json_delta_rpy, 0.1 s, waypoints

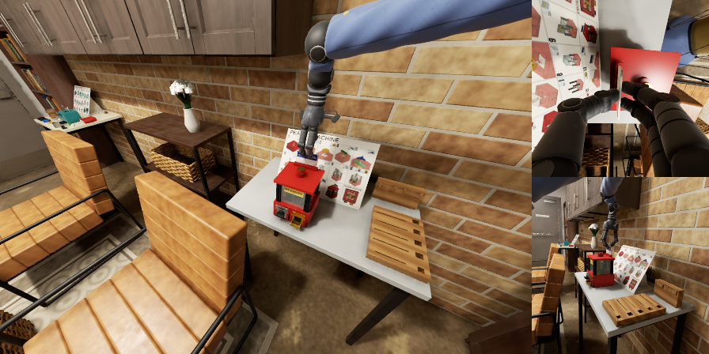R 755 -136 245, -7 4 -100, -90 42 8, 0, tips 0 -12 175, 15 8 177, -15 8 177. Base. Head 4 37. Camera 130 -22 586, 80 7 -60, 7 -100 -2

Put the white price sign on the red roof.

{"arm": {"position": {"x": 0.3, "y": -0.3, "z": -5.0}, "thumb": {"thumb_x": 0.0, "thumb_y": 11.9, "thumb_z": -5.2}, "index": {"index_x": 0.0, "index_y": -9.1, "index_z": -3.9}, "middle": {"middle_x": 0.0, "middle_y": -9.2, "middle_z": -3.9}}, "head": {"pan": -0.2, "tilt": 0.1}}
